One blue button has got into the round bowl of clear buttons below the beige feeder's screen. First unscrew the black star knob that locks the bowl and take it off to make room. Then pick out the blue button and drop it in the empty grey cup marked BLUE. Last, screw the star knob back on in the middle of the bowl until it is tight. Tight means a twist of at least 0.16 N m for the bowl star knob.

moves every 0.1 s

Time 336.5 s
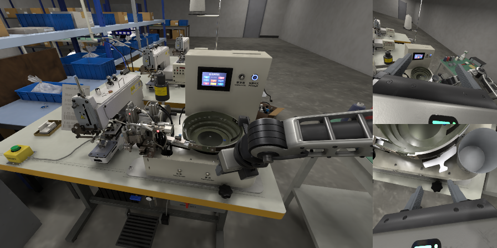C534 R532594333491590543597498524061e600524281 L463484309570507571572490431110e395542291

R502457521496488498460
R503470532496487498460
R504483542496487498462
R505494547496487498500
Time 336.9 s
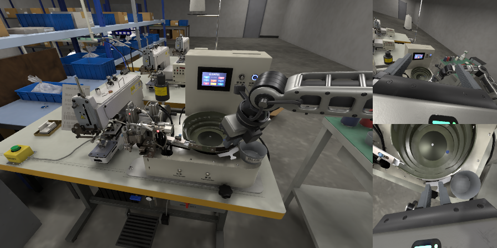C534 R534582348486593535591498542019e597519282 L463484309570507571572490431110e395542291

R505502549496487498500
R505508548497488499500
R505511546498488499500
R504517539498488499500
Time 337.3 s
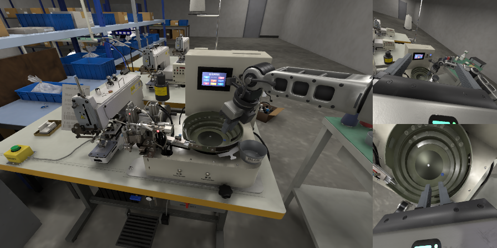C534 R535585368481595527582499558019e584526290 L463484309570507571572490431110e395542291

R503524531499489499500
R503526523499492499500
R502523514500495499500
R501518505500497499500
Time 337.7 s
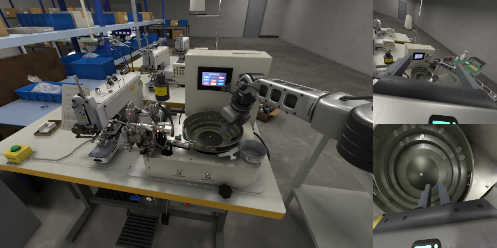C534 R536596376479595523575500566019e570536295 L463484309570507571572490431110e395542291

R501509501
hold
hold
R501505501
R500510501
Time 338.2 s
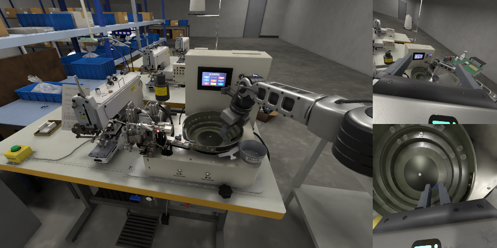C534 R536597376480595523574500567019e568538295 L463484309570507571572490431110e395542291

R500513500
R500512500
R500509500
R499505500
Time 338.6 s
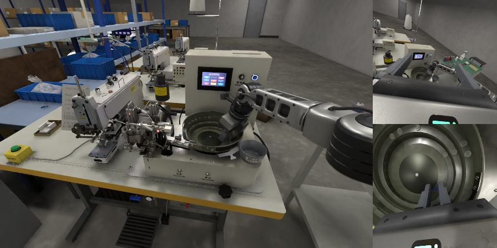C534 R536602376480595523574500567019e567540295 L463484309570507571572490431110e395542291

R500502500
hold
R500501500500500500490
hold
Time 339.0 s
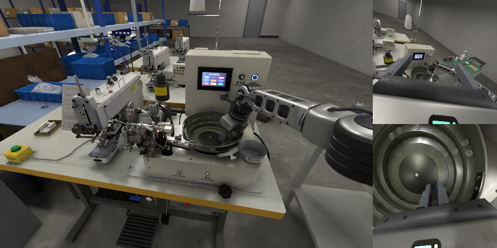C534 R536603376479595523574500567015e567540295 L463484309570507571572490431110e395542291

hold
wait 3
R501492500501502500500
R502481499503505500500
R504468495505510500500
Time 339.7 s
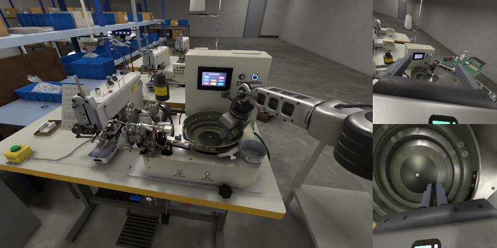C534 R536600376480595524576499565010e571538294 L463484309570507571572490431110e395542291

R508462489507515499500
R514466481508516500500
R519475473508516501500e545470478
R523487467508516502500e543473474
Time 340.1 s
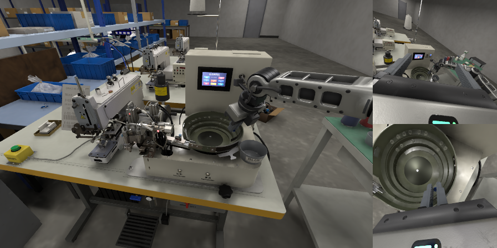C534 R543585369488591540589492544010e590525288 L463484309570507571572490431110e395542291

R525499462509517502500e542483471
R524513464510517503500
R519524472509515503500
R512527482507512503500
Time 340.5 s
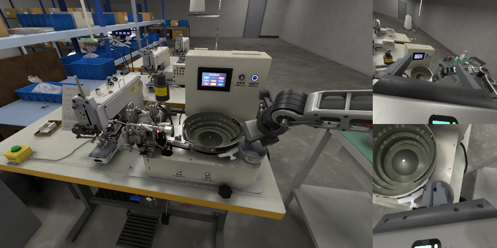C534 R553589354497583555598491520010e605522277 L463484309570507571572490431110e395543291

R505522491504507502500
R501514497502503501500
hold
R500502500
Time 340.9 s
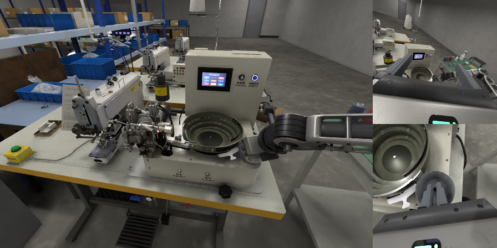C534 R554596352499581559599492513010e607526276 L463484309570507571572490431110e395542291

hold
hold
R500500500500500500507
hold
hold
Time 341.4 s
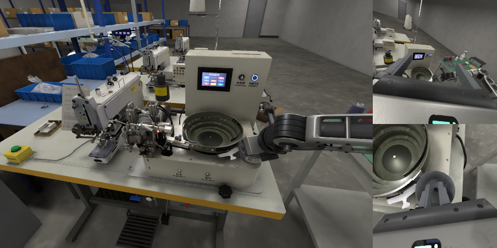C534 R554596352499581559599492513018e607526276 L463484309570507571572490431110e395542291

hold
R499494499
R498485497499500501500
R491478489497500501500
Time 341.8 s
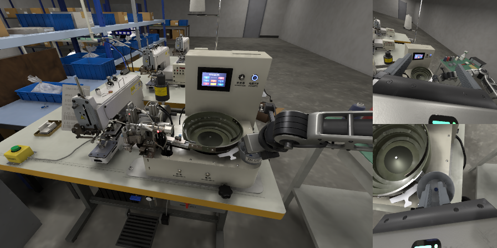C534 R554593351498581558599493513017e607525276 L463484309570507571572490431110e395542291

R481477477496500502500e497481498
R472484467495500502500e496485500
R468497461494500502500e493492504
R469513462494499502540
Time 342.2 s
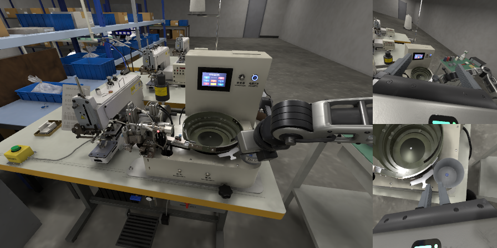C534 R545586340496584553599496514017e606519276 L463484309570507571572490431110e395542291

R472527467494499502540
R478538474495500502531
R486545483
R493542491499500501500e493522509
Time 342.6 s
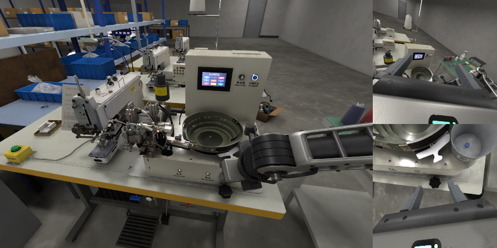C534 R534599327494588547599499514062e601527281 L463484309570507571572490431110e395542291

R497531497
R499518499
R500508499
hold
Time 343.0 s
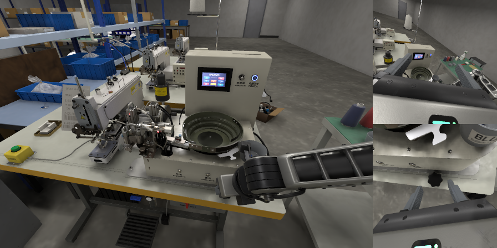C534 R533611326493588547599500514062e600532282 L463484309570507571572490431110e395543291

hold
R500500500
R500503502
R500510505
R499517508
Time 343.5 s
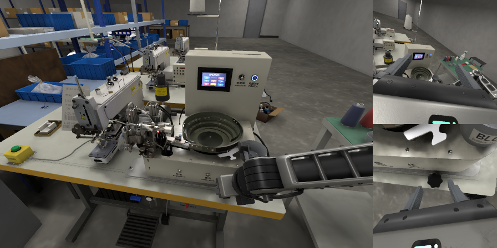C534 R533613327493588547599500514062e599533283 L463484309570507571572490431110e395543291

R498522511
R498521511
R499515508
R499508505
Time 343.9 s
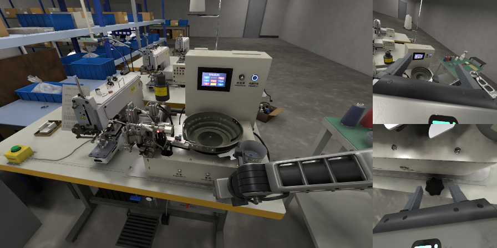C534 R532621331493588546599500514062e596539284 L463484309570507571572490431110e395543291

hold
hold
R501500500500500500460
R501500500500500500460
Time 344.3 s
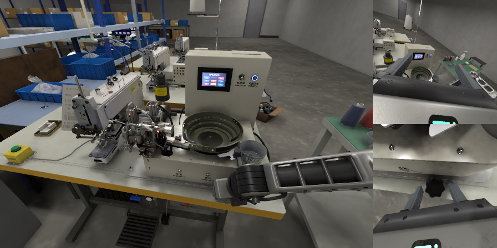C534 R532622331493588547599500514062e596539285 L463484309570507571572490431110e395543291

R500500500500500500460
R500500500500500500490
R500500500500500500490
R500500500500500500490
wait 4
R500486500500499500500e501488500
R500470500e504477498 Le500500500
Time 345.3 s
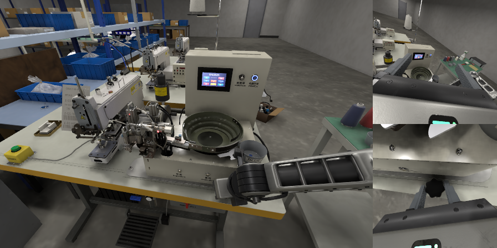C534 R532622331493588546599500514044e596538285 L463484309570507571572490431110e395543291

R500456500499498499500e505470496
R500449500499496499500e509467492
R499446503498491499500e508466490
R498447507498485499500e509469488
